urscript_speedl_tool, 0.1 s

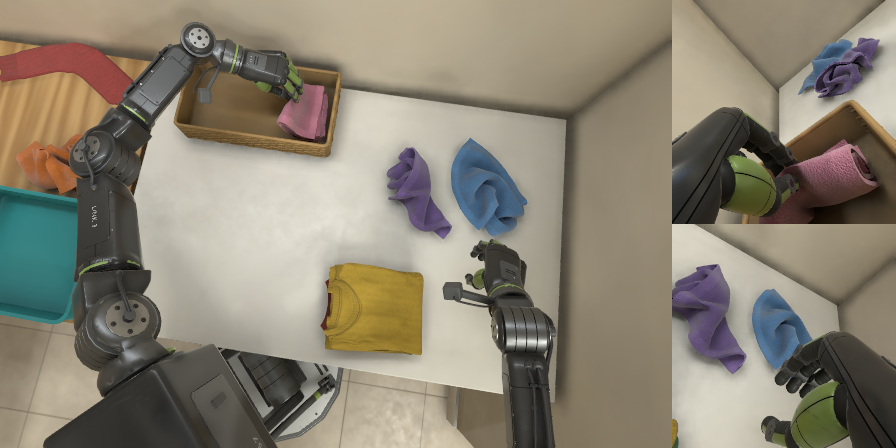R 276 745 57, -7 100 2, 38 0 93, 33, tips 15 23 124, 21 71 125, 4 71 125, -12 71 121, -27 73 109. L -107 794 459, 42 91 -4, -90 42 14, 2, tips 16 -40 123, 22 -57 127, 5 -56 126, -13 -49 123, -27 -50 110. Base. Camera 897, 0 98 19, 100 0 0

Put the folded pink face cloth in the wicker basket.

speedl(in_tool([0.000, 0.000, 0.000, 0.00, 0.00, 0.00]), a=5) # right
rq_move(168) # right
set_thumb([0.000, 0.000, 0.000]) # right
set_index([0.000, 0.000, 0.000]) # right
set_middle([0.000, 0.000, 0.000]) # right
set_ring([0.000, 0.000, 0.000]) # right
set_little([0.000, 0.000, 0.000]) # right
speedl(in_tool([0.001, 0.076, 0.008, -0.22, -0.08, -0.04]), a=5) # left
rq_move(255) # left
set_thumb([0.000, 0.000, 0.000]) # left
set_index([0.000, 0.000, 0.000]) # left
set_middle([0.000, 0.000, 0.000]) # left
set_ring([0.000, 0.000, 0.000]) # left
set_little([0.000, 0.000, 0.000]) # left
set_base([0.000, 0.000, 0.00])
